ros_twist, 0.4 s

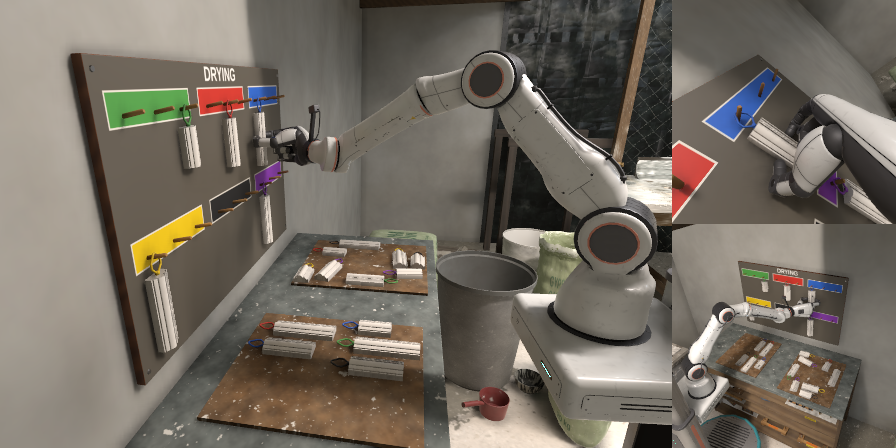R 835 -464 1232, 100 -10 0, -10 -99 4, 31, tips 22 30 157, 23 102 158, 9 63 89, -15 60 80, -31 59 73. Base. Camera 490 741 1382, 9 -94 -32, -100 -9 -1

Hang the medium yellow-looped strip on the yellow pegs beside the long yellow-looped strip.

twist: {linear: {x: -0.004, y: -0.001, z: 0.001}, angular: {x: 0.00, y: 0.00, z: 0.00}}
gripper: {position: 0.030}
thumb: {thumb_x: 0.003, thumb_y: 0.000, thumb_z: 0.000}
index: {index_x: 0.000, index_y: 0.000, index_z: 0.000}
middle: {middle_x: 0.000, middle_y: -0.002, middle_z: 0.032}
ring: {ring_x: 0.000, ring_y: -0.006, ring_z: 0.016}
little: {little_x: 0.002, little_y: -0.007, little_z: 0.021}
cmd_vel: {linear: {x: 0.000, y: 0.000}, angular: {z: 0.000}}
